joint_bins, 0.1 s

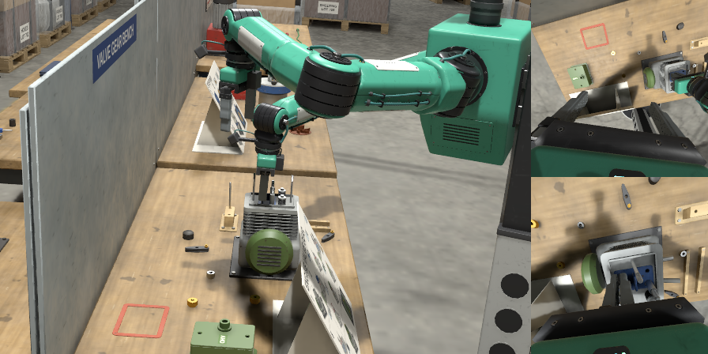R joints 66 0 -87 80 -116 87 57, 533 138 197, 4 2 -100, 39 -92 0, 4. L joints 110 71 -99 114 -80 96 -137, 500 385 464, 1 -1 -100, 0 -100 1, 110. Torso joints 781. Base. Camera -214 1908 933, 36 -87 -34, -91 -41 6

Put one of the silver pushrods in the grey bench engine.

128 129 128 128 128 128 128 0 128 128 128 128 128 128 128 255 128 128 128 128
